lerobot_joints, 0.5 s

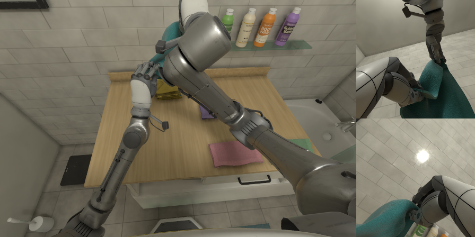R joints 49 13 -34 127 -21 -97 43, 639 -42 1386, 73 -2 -68, 68 -2 73, 5, tips 17 43 133, 24 65 135, 7 62 134, -11 58 131. L joints 8 8 -29 124 77 19 -69, 610 57 1264, 93 -35 11, 5 -16 -99, 0, tips 17 -39 136, 25 -54 136, 6 -54 137, -11 -51 132. Torso joints 896. Base. Head -5 52. Camera 130 26 1590, 61 -7 -79, -8 -100 2
{"right_j1.pos": 49.3, "right_j2.pos": 13.3, "right_j3.pos": -34.4, "right_j4.pos": 126.6, "right_j5.pos": -21.4, "right_j6.pos": -97.3, "right_j7.pos": 43.0, "right_grip.pos": 4, "right_thumb_x.pos": 17.3, "right_thumb_y.pos": 42.5, "right_thumb_z.pos": 132.9, "right_index_x.pos": 24.4, "right_index_y.pos": 64.6, "right_index_z.pos": 135.4, "right_middle_x.pos": 6.7, "right_middle_y.pos": 62.1, "right_middle_z.pos": 134.4, "right_ring_x.pos": -11.1, "right_ring_y.pos": 58.1, "right_ring_z.pos": 131.3, "left_j1.pos": 8.5, "left_j2.pos": 7.8, "left_j3.pos": -29.1, "left_j4.pos": 123.6, "left_j5.pos": 76.7, "left_j6.pos": 19.2, "left_j7.pos": -69.5, "left_grip.pos": 0, "left_thumb_x.pos": 16.6, "left_thumb_y.pos": -39.4, "left_thumb_z.pos": 135.7, "left_index_x.pos": 24.6, "left_index_y.pos": -54.5, "left_index_z.pos": 135.8, "left_middle_x.pos": 6.5, "left_middle_y.pos": -53.6, "left_middle_z.pos": 136.6, "left_ring_x.pos": -11.2, "left_ring_y.pos": -51.3, "left_ring_z.pos": 131.7, "t1.pos": 896.0, "forward.pos": 0.0, "left.pos": 0.0, "turn_left.pos": 0.0, "pan.pos": -4.9, "tilt.pos": 52.0}

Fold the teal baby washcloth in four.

{"right_j1.pos": 46.5, "right_j2.pos": 14.5, "right_j3.pos": -33.3, "right_j4.pos": 128.4, "right_j5.pos": -17.6, "right_j6.pos": -95.6, "right_j7.pos": 42.0, "right_grip.pos": 0, "right_thumb_x.pos": 17.4, "right_thumb_y.pos": 51.8, "right_thumb_z.pos": 129.7, "right_index_x.pos": 23.3, "right_index_y.pos": 56.0, "right_index_z.pos": 132.3, "right_middle_x.pos": 6.6, "right_middle_y.pos": 59.6, "right_middle_z.pos": 133.2, "right_ring_x.pos": -11.2, "right_ring_y.pos": 58.8, "right_ring_z.pos": 131.3, "left_j1.pos": 20.3, "left_j2.pos": 30.4, "left_j3.pos": -31.7, "left_j4.pos": 132.7, "left_j5.pos": 134.2, "left_j6.pos": 37.8, "left_j7.pos": -96.4, "left_grip.pos": 0, "left_thumb_x.pos": 19.0, "left_thumb_y.pos": -60.3, "left_thumb_z.pos": 128.8, "left_index_x.pos": 22.0, "left_index_y.pos": -43.1, "left_index_z.pos": 132.0, "left_middle_x.pos": 5.8, "left_middle_y.pos": -47.2, "left_middle_z.pos": 133.3, "left_ring_x.pos": -11.2, "left_ring_y.pos": -51.7, "left_ring_z.pos": 131.7, "t1.pos": 895.9, "forward.pos": 0.1, "left.pos": -0.2, "turn_left.pos": 0.0, "pan.pos": -4.8, "tilt.pos": 52.0}
